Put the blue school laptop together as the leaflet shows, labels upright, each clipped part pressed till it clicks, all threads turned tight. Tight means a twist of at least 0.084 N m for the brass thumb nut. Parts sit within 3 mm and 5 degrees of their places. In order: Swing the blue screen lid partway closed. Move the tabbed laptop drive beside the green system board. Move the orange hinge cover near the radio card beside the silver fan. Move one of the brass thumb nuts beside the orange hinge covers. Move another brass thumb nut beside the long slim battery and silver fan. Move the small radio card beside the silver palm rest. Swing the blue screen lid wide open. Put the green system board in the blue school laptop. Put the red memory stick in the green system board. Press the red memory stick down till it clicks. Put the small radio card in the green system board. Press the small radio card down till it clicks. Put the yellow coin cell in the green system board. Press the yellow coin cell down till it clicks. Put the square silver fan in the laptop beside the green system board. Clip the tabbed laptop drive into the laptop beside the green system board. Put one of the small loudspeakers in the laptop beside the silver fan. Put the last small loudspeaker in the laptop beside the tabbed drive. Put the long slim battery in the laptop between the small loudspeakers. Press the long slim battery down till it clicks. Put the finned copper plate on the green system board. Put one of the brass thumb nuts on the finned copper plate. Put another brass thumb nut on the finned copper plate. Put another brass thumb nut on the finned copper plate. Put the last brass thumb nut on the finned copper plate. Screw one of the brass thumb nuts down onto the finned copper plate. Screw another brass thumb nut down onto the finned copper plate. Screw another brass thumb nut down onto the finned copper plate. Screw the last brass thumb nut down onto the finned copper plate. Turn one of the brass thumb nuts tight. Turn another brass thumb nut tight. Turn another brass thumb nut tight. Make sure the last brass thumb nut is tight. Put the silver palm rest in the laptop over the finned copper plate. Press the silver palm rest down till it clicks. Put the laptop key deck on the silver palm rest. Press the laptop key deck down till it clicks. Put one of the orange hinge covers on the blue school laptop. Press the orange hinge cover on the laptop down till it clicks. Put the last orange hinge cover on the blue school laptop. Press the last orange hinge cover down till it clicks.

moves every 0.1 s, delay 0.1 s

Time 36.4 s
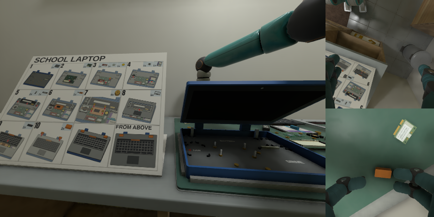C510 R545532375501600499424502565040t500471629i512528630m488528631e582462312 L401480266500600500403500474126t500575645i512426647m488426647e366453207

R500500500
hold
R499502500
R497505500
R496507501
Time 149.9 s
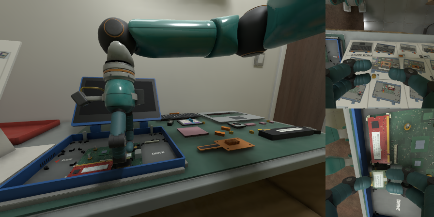C510 R481531294506597478474523594021t500479630i512517630m488517630e552469316 L400478267499600500404499474025t500522629i512480631m488480630e368445205

R500501501498500502500
R500501502497500503500
R500503501497500502500
R500504500499500501500
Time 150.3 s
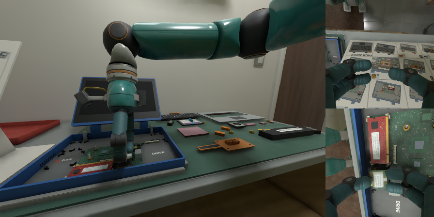C510 R481532294504597475474525593021t500479630i512517630m488517630e553470316 L400478267499600500404499474025t500522629i512480631m488480630e368445205

R500505500
R500504500
R500503500
hold
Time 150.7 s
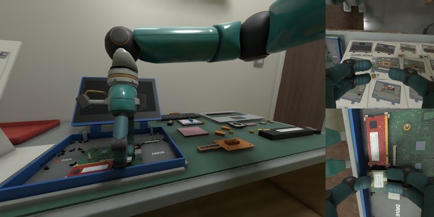C510 R481534294503597475474525593021t500479630i512517630m488517630e554471316 L400478267499600500404499474025t500522629i512480631m488480630e368445205

R500500500
hold
Rt500503499i500497499m500497499
Rt500501500i500499500m500499500
Rt500499500i500501500m500501500
Rt500498500i500503500m500503500
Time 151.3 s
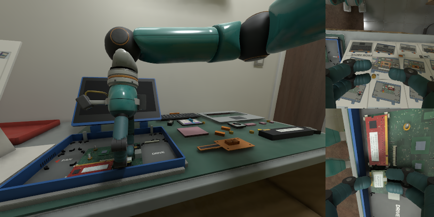C510 R481534294503597475474525593021t500479630i512516630m488516630e554471316 L400478267499600500404499474025t500522629i512480631m488480630e368445205

Rt500497500i500504500m500504500
hold
hold
hold
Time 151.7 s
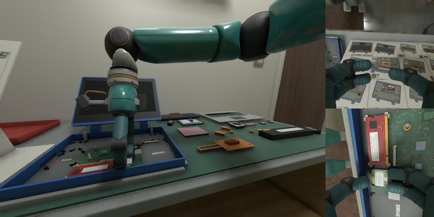C510 R481534294503597475474525593026t500476630i512520630m488519630e554471316 L400478267499600500404499474025t500522629i512480631m488480630e368445205

Rm500502501
hold
R500500500
R501496497499500499500m500502500
R501492493498500498500m500502500
R502494488497499497500t500501500i500501500
R503498486496499496500
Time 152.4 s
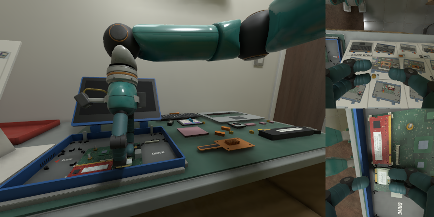C510 R482532292505596474474527593028t500476630i512520630m488521631e553470316 L400478267499600500404499474025t500522629i512480631m488480630e368445205

R502500491497500497500
Rt500501500
R500500500
hold
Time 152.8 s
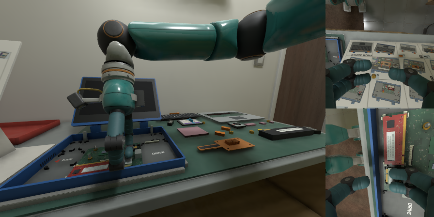C510 R483531289509595470475531592027t500477630i512521631m488522631e552471316 L400478267499600500404499474025t500522629i512480631m488480630e368445205

hold
R500502500
R500504500
R500506500
R500506500
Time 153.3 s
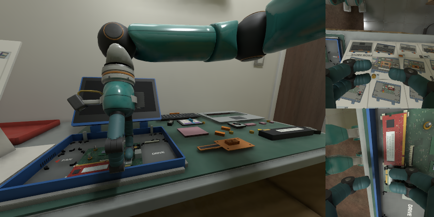C510 R483533289509595470475531592027t500477630i512521630m488521630e552472316 L400478267499600500404499474025t500522629i512480631m488480630e368445205

R500506500
R500507499i500501501
R501508499m500501502
R501508499i500503503m500502503
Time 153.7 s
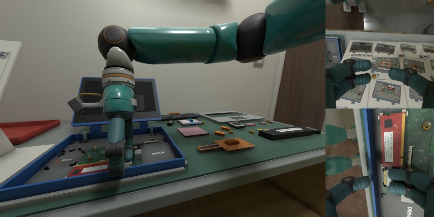C510 R482534289508595471475530592025t500477630i512519629m488519628e551472316 L400478267499600500404499474025t500522629i512480631m488480630e368445205

R501508499
Ri500505504m500504504
R501504498i500506504m500505505
R501500498m500506505
R501496498i500507504
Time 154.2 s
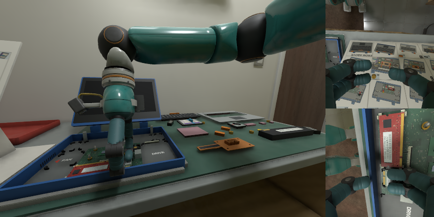C510 R482534289508596472475529592025t500477630i512519629m488519629e551472316 L400478267499600500404499474025t500522629i512480631m488480630e368445205

R501492499m500505503
R500489500
R500487500i500499499m500499499
R500490500i500497498m500497498
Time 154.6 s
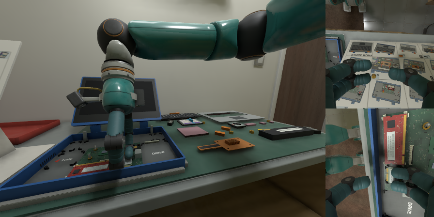C510 R483530289508595471475531592031t500477630i512525633m488525633e552470316 L400478267499600500404499474025t500522629i512480631m488480630e368445205

R500494500e500493500
R500497500i500498499
Rm500499499
R500500500
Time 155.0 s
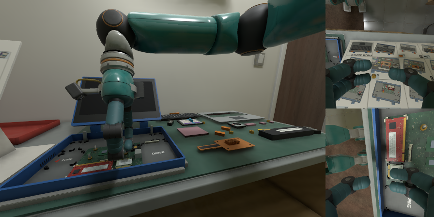C510 R483527289509595470475531592028t500477630i512522631m488521631e552468316 L400478267499600500404499474025t500522629i512480631m488480630e368445205

hold
R501499500
R506495503500502499500m500501500
R514489507501505499500
R523481512503509498500
R531475515503512497500
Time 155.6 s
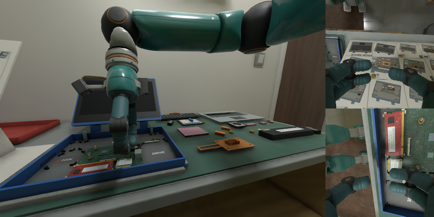C510 R487524291508595471480530593028t500477630i512522631m488522631e558464316 L400478267500600500404499474025t500522629i512480631m488480630e369445205

R535471517503513497500
R537469518504514497500
R538469519504515497500
R539469519503515497500
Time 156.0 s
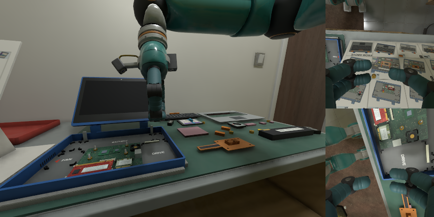C510 R502511299506597476501524597028t500477630i512522631m488522631e576456313 L400478267500600500404499474025t500522629i512480631m488480630e368445205

R539469519503514496500e536480486
R538468518503514497500e533479483
R538469518503515497500
R539469519504515497500
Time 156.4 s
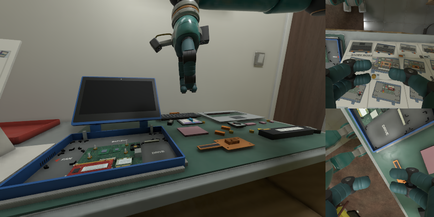C510 R517499306505598479521520596028t500477630i512522631m488522631e588449308 L400478267500600500404499474025t500522629i512480631m488480630e368445205

R540474520504515497500
R542479521504516497500
R544491521503517498500
R544502521504517498500
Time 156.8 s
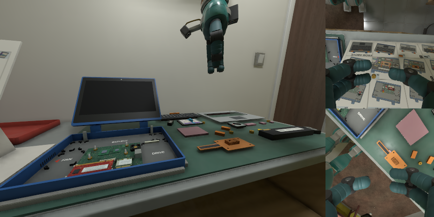C510 R535487315504599484544513589028t500477630i512522631m488522631e601444300 L400478267500600500404499474025t500522629i512480631m488480630e368445205

R543515520504516498500
R541524520504515498500
R540530519503515498500
R539531519503515498500
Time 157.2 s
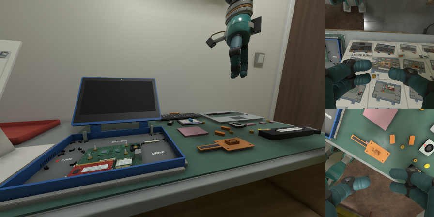C510 R555494326503599488567507574028t500477630i512522631m488522631e615448289 L400478267500600500404499474025t500522629i512480631m488480630e368445205

R538531519504515499500
R538532518504515499500
R539532518504515499500
R539531518504515499500
